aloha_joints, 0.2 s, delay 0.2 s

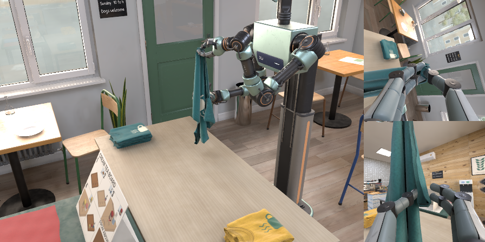R joints -15 -4 103 120 -40 -28, 517 -94 350, 78 52 34, 56 -83 0, 20, tips 0 -19 145, 12 19 146, -12 18 147. L joints 44 -8 114 56 -101 133, 544 0 634, 36 -89 -29, -30 -40 87, 0, tips 0 5 146, 12 -6 148, -12 -2 146. Torso joints 858. Base. Camera 1296 1444 1035, -36 -83 -43, -91 42 -4
[0.776, -0.138, 1.990, 0.981, -1.760, 2.321, 0.00, 0.000, 0.005, 0.146, 0.012, -0.006, 0.148, -0.012, -0.002, 0.146, -0.258, -0.077, 1.799, 2.094, -0.706, -0.496, 0.16, 0.000, -0.019, 0.145, 0.012, 0.019, 0.146, -0.012, 0.018, 0.147, 0.858, 0.000, 0.000, 0.000]

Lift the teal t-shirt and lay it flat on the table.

[0.776, -0.137, 1.990, 0.982, -1.759, 2.323, 0.00, 0.000, -0.021, 0.130, 0.012, 0.017, 0.136, -0.012, 0.015, 0.136, -0.265, -0.090, 1.804, 2.080, -0.711, -0.495, 0.04, 0.000, -0.007, 0.141, 0.012, 0.010, 0.144, -0.012, 0.008, 0.143, 0.858, 0.000, 0.000, 0.000]
